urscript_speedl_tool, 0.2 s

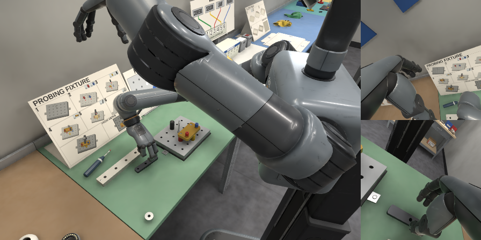R -104 713 671, 0 100 0, 68 -1 -73, 43, tips 17 17 124, 26 77 125, 6 77 124, -13 40 67. L -204 250 679, 0 100 0, 98 0 -22, 96, tips 17 13 122, 29 -106 123, 6 -107 125, -18 -107 121. Base. Camera 783, 3 63 78, 100 -4 0

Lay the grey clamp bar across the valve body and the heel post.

speedl(in_tool([-0.031, 0.000, 0.035, 0.01, -0.03, -0.24]), a=5) # right
rq_move(141) # right
set_thumb([0.000, 0.000, 0.000]) # right
set_index([0.000, 0.000, 0.000]) # right
set_middle([0.000, 0.000, 0.000]) # right
set_ring([0.000, 0.000, 0.000]) # right
speedl(in_tool([0.000, 0.000, 0.000, 0.00, 0.00, 0.00]), a=5) # left
rq_move(0) # left
set_thumb([0.000, 0.000, 0.000]) # left
set_index([0.000, 0.000, 0.000]) # left
set_middle([0.000, 0.000, 0.000]) # left
set_ring([0.000, 0.000, 0.000]) # left
set_base([0.000, 0.000, 0.00])
